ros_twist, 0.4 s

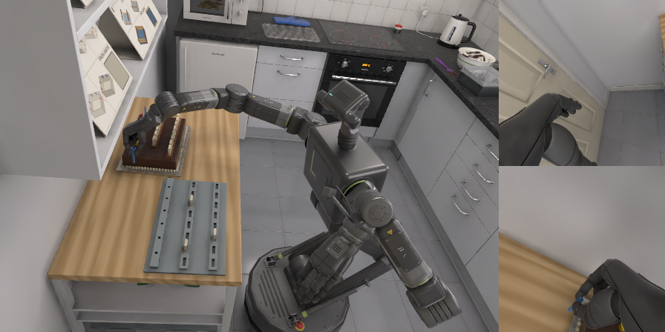R 734 -261 137, 13 19 -97, 96 -28 8, 0, tips 15 37 124, 17 55 125, 6 45 63, -10 42 57, -22 41 51. L 343 432 258, 0 -1 -100, -91 -42 0, 96, tips 15 12 123, 21 -106 124, 4 -106 125, -13 -107 122, -28 -104 102. Base. Camera 726 831 999, -30 -71 -64, -95 28 12

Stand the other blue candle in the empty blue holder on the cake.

right_twist: {linear: {x: 0.016, y: -0.146, z: 0.015}, angular: {x: 0.00, y: 0.00, z: -0.02}}
right_gripper: {position: 0.000}
right_thumb: {thumb_x: 0.000, thumb_y: 0.000, thumb_z: 0.000}
right_index: {index_x: 0.000, index_y: 0.000, index_z: 0.000}
right_middle: {middle_x: 0.000, middle_y: 0.000, middle_z: 0.000}
right_ring: {ring_x: 0.000, ring_y: 0.002, ring_z: -0.002}
right_little: {little_x: 0.000, little_y: 0.000, little_z: 0.000}
left_twist: {linear: {x: 0.000, y: -0.001, z: 0.000}, angular: {x: 0.00, y: 0.00, z: 0.00}}
left_gripper: {position: 0.096}
left_thumb: {thumb_x: 0.000, thumb_y: 0.000, thumb_z: 0.000}
left_index: {index_x: 0.000, index_y: 0.000, index_z: 0.000}
left_middle: {middle_x: 0.000, middle_y: 0.000, middle_z: 0.000}
left_ring: {ring_x: 0.000, ring_y: 0.000, ring_z: 0.000}
left_little: {little_x: 0.000, little_y: 0.000, little_z: 0.000}
cmd_vel: {linear: {x: 0.000, y: 0.000}, angular: {z: 0.000}}
